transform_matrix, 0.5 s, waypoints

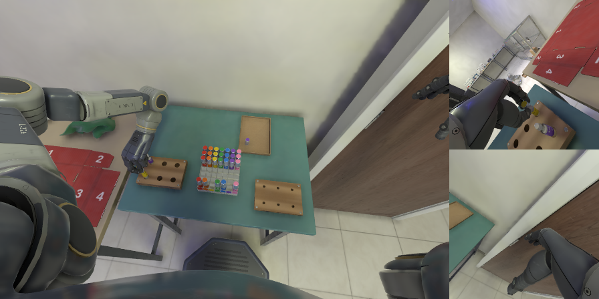R 451 -420 1211, 0 0 -100, 100 0 0, 96, tips 15 -12 123, 21 106 124, 4 106 125, -13 107 122, -28 104 102. L 360 328 945, -24 -1 -97, 90 -39 -22, 7, tips 16 -38 123, 24 -63 126, 5 -58 125, -10 -42 57, -22 -41 52. Base. Head 7 59. Camera 99 8 1548, 51 6 -86, 12 -99 0
right matrix: 0.000 1.000 -0.001 0.451 1.000 0.000 0.001 -0.420 0.001 -0.001 -1.000 1.211; gripper: 0.096; thumb: 0.015 -0.012 0.123; index: 0.021 0.106 0.124; middle: 0.004 0.106 0.125; ring: -0.013 0.107 0.122; little: -0.028 0.104 0.102
left matrix: 0.372 0.897 -0.237 0.360 0.923 -0.385 -0.008 0.328 -0.099 -0.216 -0.971 0.945; gripper: 0.007; thumb: 0.016 -0.038 0.123; index: 0.024 -0.063 0.126; middle: 0.005 -0.058 0.125; ring: -0.010 -0.042 0.057; little: -0.022 -0.041 0.052
base: 0.000 0.000 0.000
head: 0.118 1.028

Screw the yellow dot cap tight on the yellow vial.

right matrix: 0.000 1.000 -0.001 0.452 1.000 0.000 0.001 -0.420 0.001 -0.001 -1.000 1.211
left matrix: 0.987 0.072 -0.147 0.356 0.098 -0.979 0.181 0.313 -0.131 -0.193 -0.972 0.945; gripper: 0.000; thumb: 0.014 -0.050 0.119; index: 0.021 -0.048 0.121; middle: 0.005 -0.048 0.121; ring: -0.011 -0.043 0.056; little: -0.021 -0.041 0.052
